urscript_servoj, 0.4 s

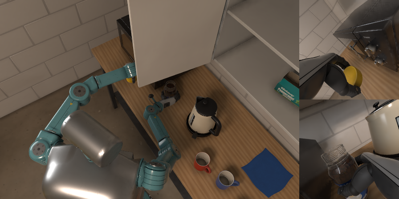R joints 39 11 -46 71 -42 -71 162, 662 -207 958, 93 10 -35, 11 -99 0, 64, tips 14 7 124, 20 85 125, 4 87 125. L joints 100 -7 -103 44 -113 80 -95, 643 24 1085, 0 0 -100, -87 -50 0, 59, tips 15 -9 124, 21 -82 125, 4 -83 126. Torso joints 375. Camera -227 -322 2346, 50 14 -86, 22 -98 -3
servoj([0.6761, 0.1996, -0.8072, 1.2405, -0.7256, -1.2317, 2.8283]) # right
rq_move(86) # right
set_thumb([0.014, 0.007, 0.124]) # right
set_index([0.020, 0.085, 0.125]) # right
set_middle([0.004, 0.087, 0.125]) # right
servoj([1.7505, -0.1155, -1.7953, 0.7756, -1.9800, 1.3920, -1.6574]) # left
rq_move(99) # left
set_thumb([0.015, -0.009, 0.124]) # left
set_index([0.021, -0.082, 0.125]) # left
set_middle([0.004, -0.083, 0.126]) # left
set_torso([0.375])

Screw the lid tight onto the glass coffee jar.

servoj([0.5480, 0.2713, -0.8582, 1.5126, -0.7248, -1.2072, 2.7439]) # right
rq_move(126) # right
set_thumb([0.018, 0.041, 0.119]) # right
set_index([0.020, 0.064, 0.122]) # right
set_middle([0.004, 0.074, 0.123]) # right
servoj([1.7599, -0.1104, -1.7959, 0.8330, -1.9810, 1.4317, -1.5915]) # left
rq_move(137) # left
set_thumb([0.016, -0.023, 0.123]) # left
set_index([0.021, -0.074, 0.124]) # left
set_middle([0.004, -0.077, 0.124]) # left
